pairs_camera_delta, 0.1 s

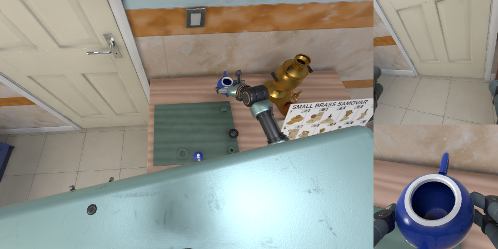R 197 -188 810, -21 -36 91, 96 -27 12, 82, tips 0 -52 146, 12 48 146, -12 47 147. L -409 264 718, -40 -57 71, 91 -15 39, 126, tips 0 75 145, 12 -74 147, -12 -74 147. Base. Camera 867, 0 -41 -91

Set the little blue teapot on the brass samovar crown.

R: position x=+1 y=+0 z=+0 rotation rx=+0.1 ry=+0.0 rz=+0.1 grip=-14 thumb thumb_x=+0 thumb_y=+19 thumb_z=-1 index index_x=+0 index_y=-15 index_z=-1 middle middle_x=+0 middle_y=-14 middle_z=-1 | L: position x=+1 y=+0 z=+0 rotation rx=+0.0 ry=-0.1 rz=+0.0 | base forward=+17 left=+12 turn_left=-4.9
